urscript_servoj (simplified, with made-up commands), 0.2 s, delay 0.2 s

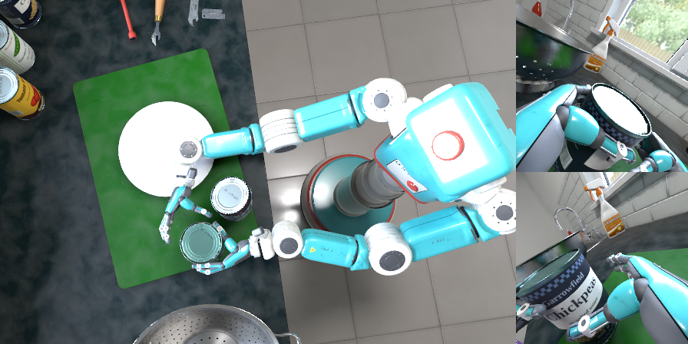R joints 65 27 15 38 79 -74 10, 501 -236 81, 19 97 -14, 98 -20 0, 63, tips 10 -18 76, 14 80 76, 3 81 76, -8 81 74, -19 78 60. L joints 75 -16 -62 46 -10 -27 150, 499 -189 108, 38 -92 -7, -93 -38 0, 63, tips 9 15 78, 14 -75 80, 3 -73 81, -8 -72 79, -19 -68 67. Torso joints 380. Camera 427 -112 1010, -12 -12 -99, -73 69 0
right: servoj([1.1344, 0.4679, 0.2612, 0.6708, 1.3756, -1.2907, 0.1749])
right: rq_move(0)
right: set_thumb([0.010, -0.018, 0.076])
right: set_index([0.014, 0.080, 0.076])
right: set_middle([0.003, 0.081, 0.076])
right: set_ring([-0.008, 0.081, 0.074])
right: set_little([-0.019, 0.078, 0.060])
left: servoj([1.3148, -0.2875, -1.0795, 0.7970, -0.1774, -0.4633, 2.6156])
left: rq_move(0)
left: set_thumb([0.009, 0.015, 0.078])
left: set_index([0.014, -0.075, 0.080])
left: set_middle([0.003, -0.073, 0.081])
left: set_ring([-0.008, -0.072, 0.079])
left: set_little([-0.019, -0.068, 0.067])
set_torso([0.380])

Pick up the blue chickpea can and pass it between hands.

right: servoj([1.1298, 0.4679, 0.2615, 0.6852, 1.3753, -1.2922, 0.1845])
right: set_thumb([0.010, -0.019, 0.075])
right: set_middle([0.003, 0.080, 0.077])
right: set_ring([-0.008, 0.082, 0.074])
right: set_little([-0.019, 0.079, 0.060])
left: servoj([1.3710, -0.2656, -1.1449, 0.8234, -0.1068, -0.4961, 2.6460])
left: set_thumb([0.012, -0.001, 0.083])
left: set_index([0.014, -0.068, 0.082])
left: set_middle([0.003, -0.072, 0.081])
left: set_ring([-0.008, -0.071, 0.079])
left: set_little([-0.019, -0.071, 0.066])
set_torso([0.379])
